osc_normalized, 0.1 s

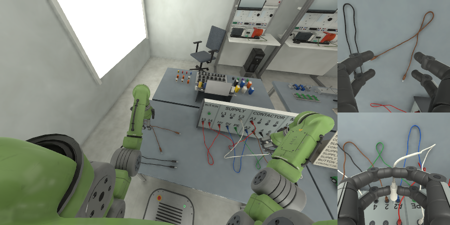R 482 -452 1054, 0 1 -100, 0 100 1, 0, tips 19 -7 129, 18 4 128, -18 11 131, -18 -12 132. L 483 249 1056, 0 0 -100, 99 12 0, 68, tips 18 42 144, 18 -42 144, -18 -42 144, -18 42 144. Base. Head 14 50. Camera 109 17 1663, 62 16 -77, 25 -97 0

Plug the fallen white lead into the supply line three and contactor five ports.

[0.000, 0.000, 0.000, 0.000, 0.000, 0.000, 1.00, 0.000, 0.000, 0.000, 0.000, 0.000, 0.000, 0.000, 0.000, 0.000, 0.000, 0.000, 0.000, 0.000, 0.000, 0.000, 0.000, 0.000, 0.000, -0.07, 0.000, 0.000, 0.000, 0.000, 0.000, 0.000, 0.000, 0.000, 0.000, 0.000, 0.000, 0.000, 0.007, -0.006, 0.000, 0.000, 0.000]
